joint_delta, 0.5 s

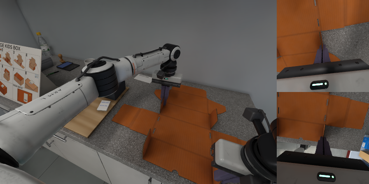R joints 104 40 -100 132 87 -82 91, 352 -123 51, 17 1 -99, 3 -100 0, 2. L joints 87 5 -82 35 85 -93 -149, 618 110 19, -5 -4 -100, -3 100 -4, 2. Torso joints 373. Base. Head 25 38. Camera 148 37 445, 71 33 -62, 42 -91 0

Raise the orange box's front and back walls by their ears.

R506476516342651464355502 L500500500499500499500498 B500500500
